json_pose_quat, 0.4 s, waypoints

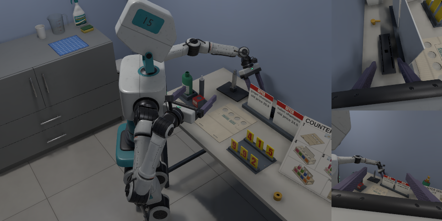R 270 -250 480, 59 81 -7, 81 -59 4, 128. L 695 262 77, 32 -52 -80, -85 -53 0, 69. Base. Camera 115 -1384 1323, 1 78 -63, 100 -5 -4
{"right": {"position": [0.270, -0.250, 0.480], "rotation": [0.297, -0.645, -0.345, -0.614], "gripper": 0.128}, "left": {"position": [0.695, 0.262, 0.077], "rotation": [0.156, 0.828, -0.460, 0.279], "gripper": 0.069}, "base": [0.000, 0.000, 0.000]}

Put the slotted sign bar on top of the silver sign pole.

{"left": {"position": [0.708, 0.238, 0.020], "rotation": [0.154, 0.828, -0.464, 0.276], "gripper": 0.063}}
